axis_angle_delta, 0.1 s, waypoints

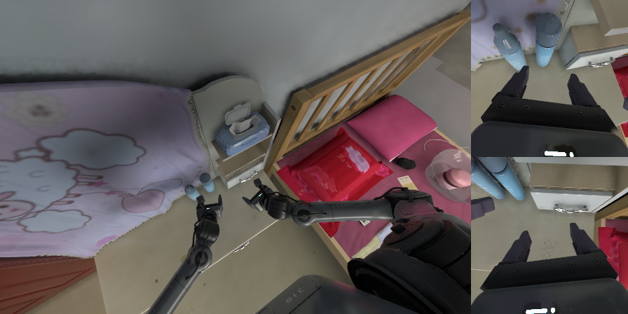R 340 -198 194, 57 8 -82, 22 -97 7, 78. L 415 -19 178, 62 -28 -73, -38 -92 3, 78. Base. Camera 213 -32 985, 37 -22 -90, -52 -86 0

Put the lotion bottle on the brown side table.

right position: 0.7 -0.5 -1.0; rotation: 0.39 -0.90 0.19 10.6
left position: 1.5 -1.3 -1.1; rotation: -0.08 -0.54 0.84 11.9
base: 0.0 0.0 0.0
